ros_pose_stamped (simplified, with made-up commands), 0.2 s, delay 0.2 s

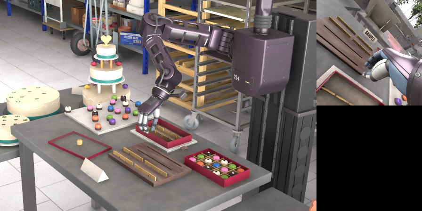R 502 -32 68, 3 0 -100, 99 15 3, 14, tips 12 26 104, 20 53 105, 5 53 105, -8 34 55, -18 33 50. Base. Camera 1372 1408 828, -49 -79 -37, -85 52 3
pose: {position: {x: 0.5018, y: -0.0319, z: 0.0678}, orientation: {x: 0.653, y: 0.757, z: 0.007, w: 0.012}}
gripper: {position: 0.0145}
thumb: {thumb_x: 0.0123, thumb_y: 0.0257, thumb_z: 0.1045}
index: {index_x: 0.0198, index_y: 0.0529, index_z: 0.1054}
middle: {middle_x: 0.0052, middle_y: 0.0526, middle_z: 0.1055}
ring: {ring_x: -0.0079, ring_y: 0.0341, ring_z: 0.0550}
little: {little_x: -0.0179, little_y: 0.0325, little_z: 0.0498}
base: {forward: 0.0000, left: 0.0000, turn_left: 0.000}

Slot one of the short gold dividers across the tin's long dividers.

pose: {position: {x: 0.5719, y: 0.0115, z: 0.0678}, orientation: {x: 0.655, y: 0.756, z: 0.003, w: 0.004}}
gripper: {position: 0.0143}
thumb: {thumb_x: 0.0125, thumb_y: 0.0256, thumb_z: 0.1044}
index: {index_x: 0.0198, index_y: 0.0530, index_z: 0.1054}
middle: {middle_x: 0.0052, middle_y: 0.0524, middle_z: 0.1054}
ring: {ring_x: -0.0080, ring_y: 0.0343, ring_z: 0.0545}
little: {little_x: -0.0178, little_y: 0.0325, little_z: 0.0500}
